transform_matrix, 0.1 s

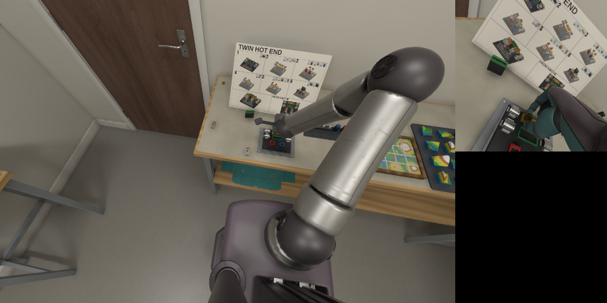R 544 10 40, 5 -1 -100, 99 -11 5, 4, tips 13 32 125, 16 60 126, 7 44 74, -9 41 66, -21 40 60. Base. Camera 6 162 791, 46 7 -88, 14 -99 0
matrix: 0.110 0.993 0.052 0.544 0.994 -0.109 -0.013 0.010 -0.008 0.054 -0.999 0.040; gripper: 0.004; thumb: 0.013 0.032 0.125; index: 0.016 0.060 0.126; middle: 0.007 0.044 0.074; ring: -0.009 0.041 0.066; little: -0.021 0.040 0.060
base: 0.000 0.000 0.000

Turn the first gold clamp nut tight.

matrix: 0.110 0.993 0.052 0.544 0.994 -0.110 -0.013 0.010 -0.007 0.054 -0.999 0.040; gripper: 0.005; thumb: 0.016 0.030 0.125; index: 0.015 0.062 0.126; middle: 0.007 0.044 0.073; little: -0.020 0.040 0.060
